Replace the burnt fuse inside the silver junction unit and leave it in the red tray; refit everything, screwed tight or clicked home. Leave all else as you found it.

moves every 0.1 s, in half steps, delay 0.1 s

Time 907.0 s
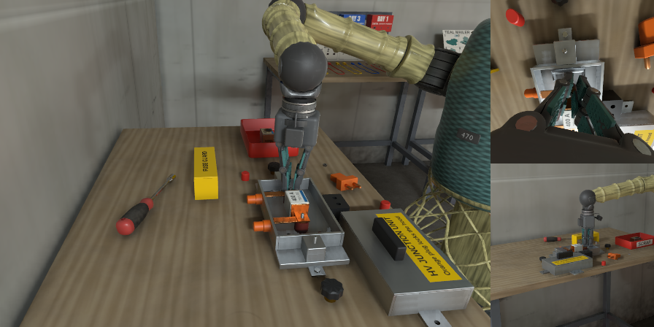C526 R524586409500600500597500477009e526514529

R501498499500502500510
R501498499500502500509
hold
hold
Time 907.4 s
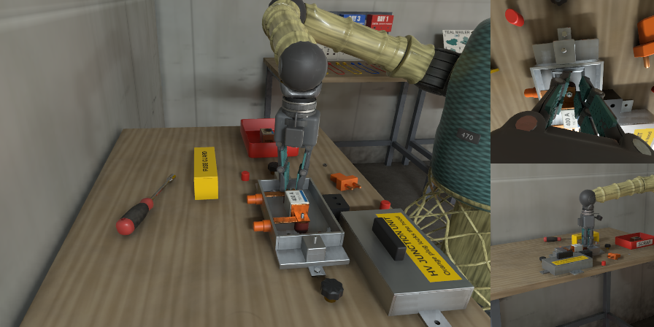C526 R524586409500600500597500476019e526514529

R503488506e499502507
R508464512500498500500e502490515
R523456534500492500525e506482535
R544468561500484500500e508484563
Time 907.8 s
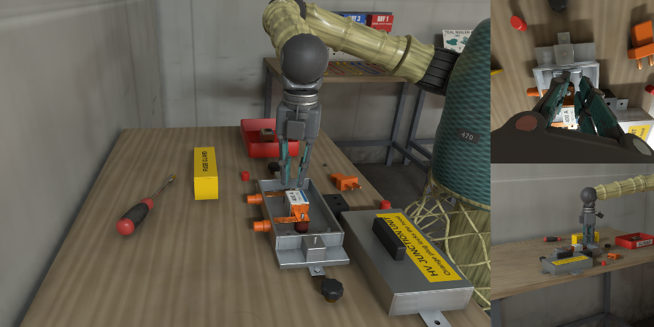C526 R525581411500600500597500477018e526513531

R558486582500478500500e507494582
R561494590500476500500e509500589
R563500592501474499500e510504587
R563504592501476499500e512510586
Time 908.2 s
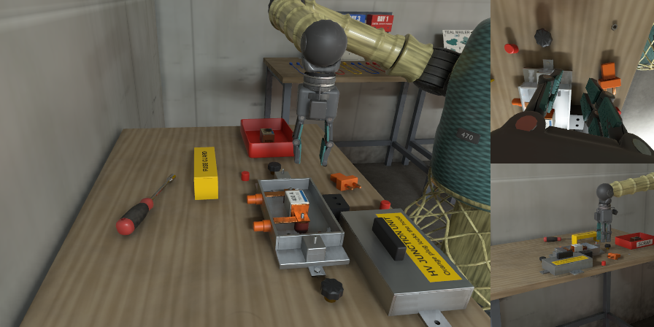C526 R537578429499600499600501493044e528511547

R561514590501476499500e513512584
R560530586501478499500e512522576
R546542566501482499500
R526544537501490499500
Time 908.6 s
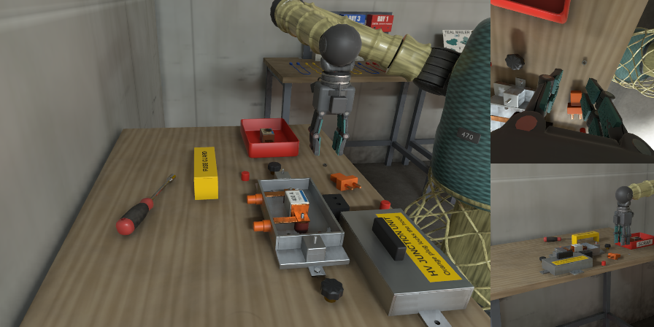C526 R549583448499600499600501510044e531514565

R511536515501494499500
R506524505
R504512504
hold
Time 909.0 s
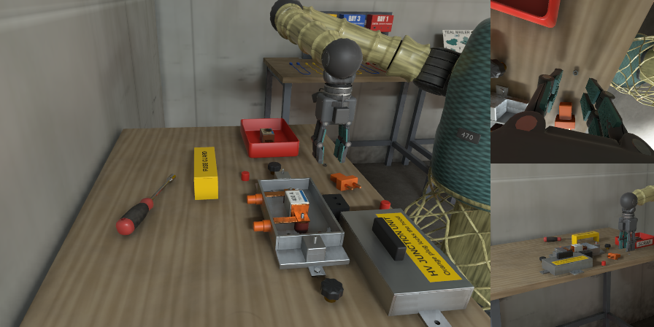C526 R552590451500600500599500514044e531517570

hold
hold
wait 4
R499514499500500500484
R499526499
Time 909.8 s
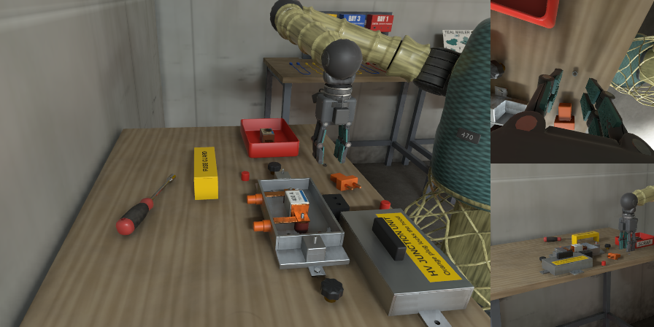C526 R552590451500600500599500514044e531517570

R499530499e494518495
R500526500e494518497
R500516500
hold
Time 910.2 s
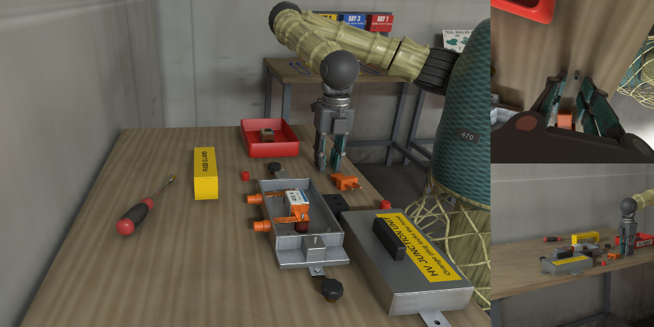C526 R551596451500600500599500514028e530520569

hold
R501500499500500500472
hold
hold
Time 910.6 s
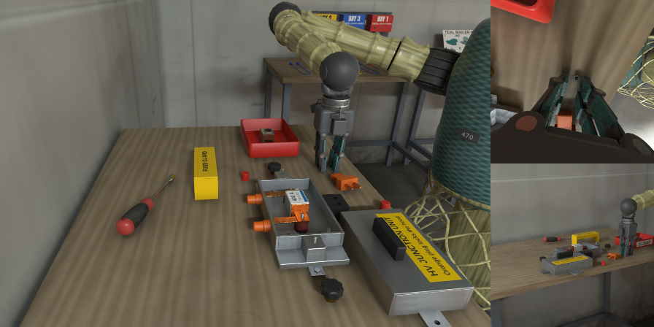C526 R551596451500600500599500514012e530521569

hold
hold
hold
R500474497
R497446492
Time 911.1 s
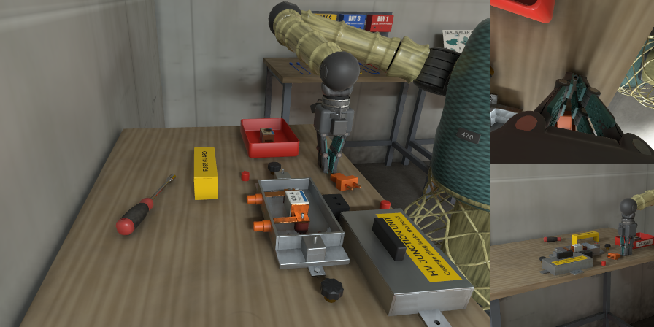C526 R551596451500600500599500514009e530520569

R491430471500496500500e503468479
R484428446500492500500e496470453
R475442423501490499500e489474428
R471458412500490500500e489478417
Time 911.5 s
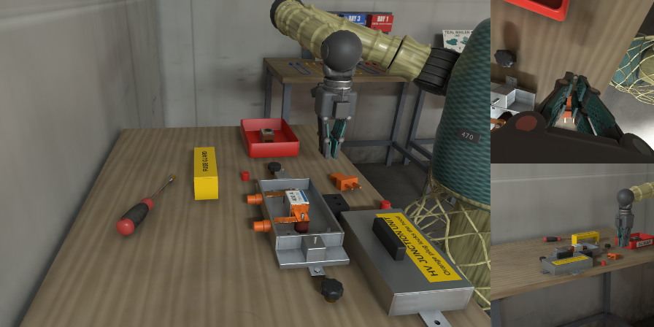C526 R549583445500600500599500516009e530514564

R470476405500488500500e488486409
R469484402499488501500e488496406
R466492400499488501500e489500407
R468498401499488501500e494500408
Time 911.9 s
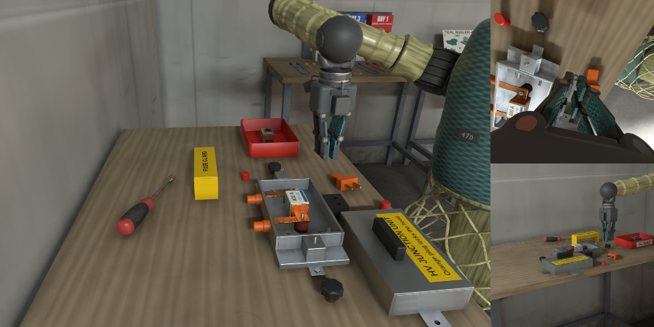C526 R543576425501600501597499525009e528511545

R468500401499488501500e496504405
R466502400499488501500e499508405
R465504401499488501500e502512408
R467504403497488503500e507510409
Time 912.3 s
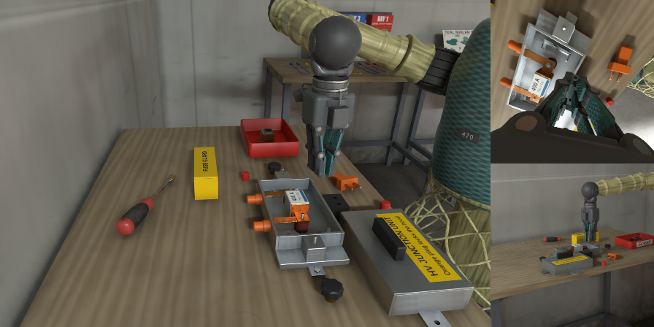C526 R536576403501600501594499533009e527512524

R468508404497488503500e508516408
R470514408499488501500e510522412
R478526437499492501500
R490532469
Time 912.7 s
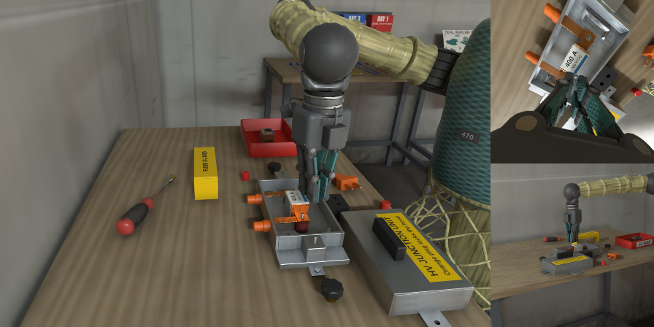C526 R529577383501600501591499542009e528515504

R495524490
R497512497499500501500
R500506497
hold
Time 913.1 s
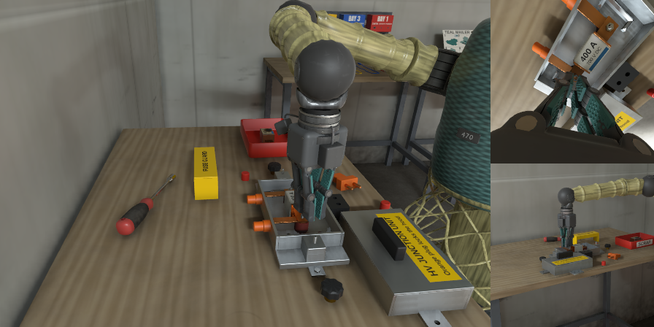C526 R528582378500600500590500543009e529518500

R500500500
hold
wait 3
R500506500
R500512500
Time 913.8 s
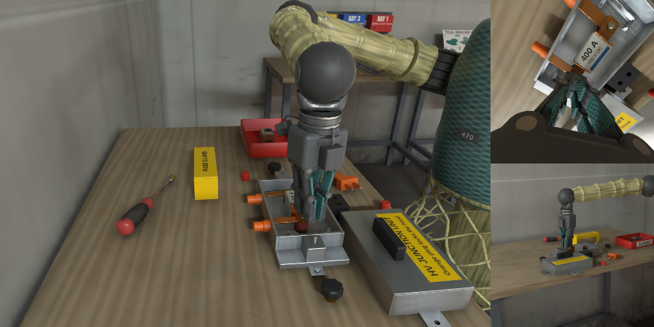C526 R528582378500600500590500543009e529518499

R500514500
R500512500
Re497510500
R500506500500504500500
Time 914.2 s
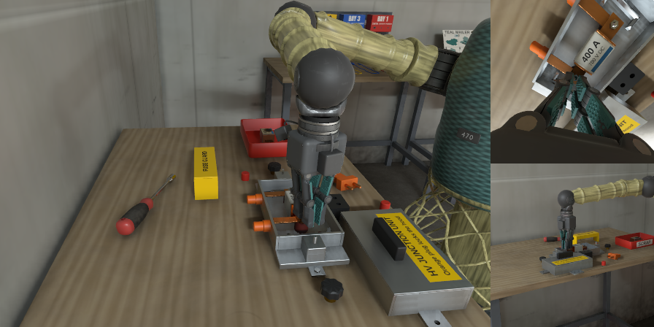C526 R528585378500600500590500543009e529518499

R494502497500534500500
R490502496500566500500e504488496
R489502498500582500500e504488498
R489500501500578500500e504486498
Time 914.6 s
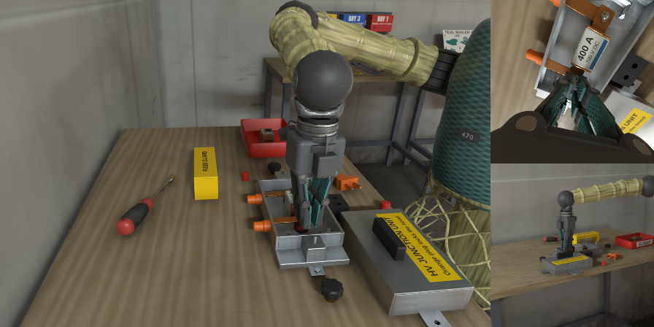C526 R527585378500600500598500519009e529518499

R494496500500548500500
R500494500
hold
hold
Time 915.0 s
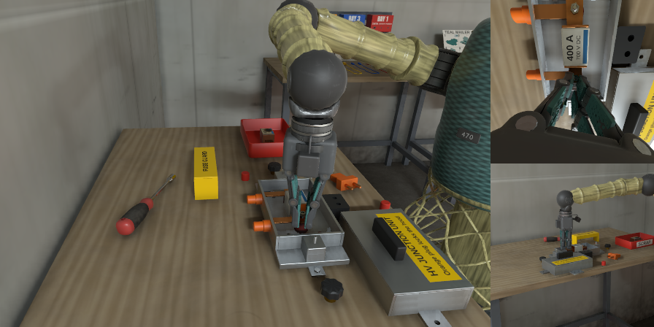C526 R525585378500600500598500482009e529516499

hold
R500496500
R500498500500500500510
R500500500501500501508
R500500500
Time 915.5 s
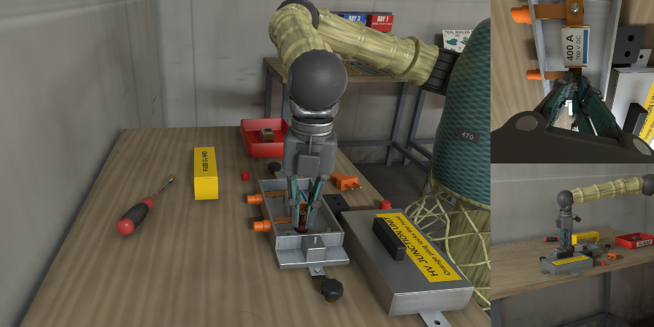C526 R525585378500600499598500483019e529516499

hold
R500500500500498500500
R504500501500482500500
R507500501500466500500e497508503
